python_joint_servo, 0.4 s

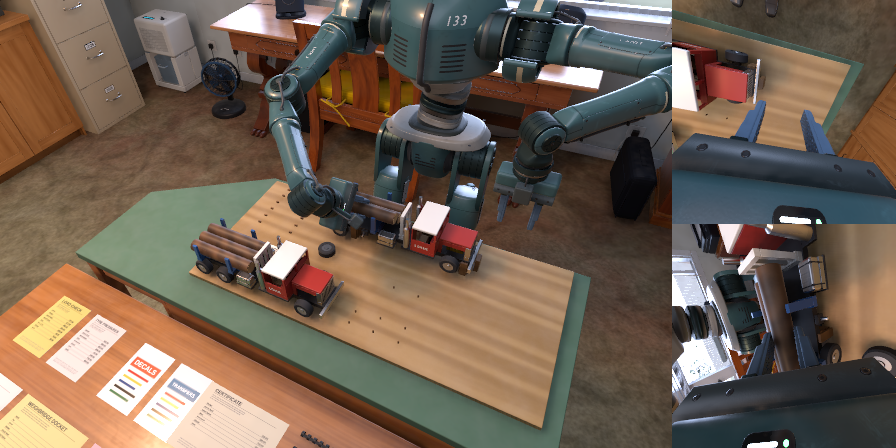R joints 73 11 -92 53 -58 102 -42, 415 -32 126, -73 22 -65, 67 1 -75, 29. L joints 111 71 -121 123 -90 78 -129, 365 306 187, 0 0 -100, -1 100 0, 50. Torso joints 503. Base. Camera 1116 342 845, -61 -39 -69, -49 87 -6
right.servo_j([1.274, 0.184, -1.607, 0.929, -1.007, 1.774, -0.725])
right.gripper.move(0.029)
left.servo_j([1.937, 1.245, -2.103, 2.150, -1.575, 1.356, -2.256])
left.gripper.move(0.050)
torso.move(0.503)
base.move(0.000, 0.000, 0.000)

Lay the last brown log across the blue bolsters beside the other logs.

right.servo_j([1.270, 0.178, -1.610, 0.912, -1.014, 1.771, -0.739])
right.gripper.move(0.018)
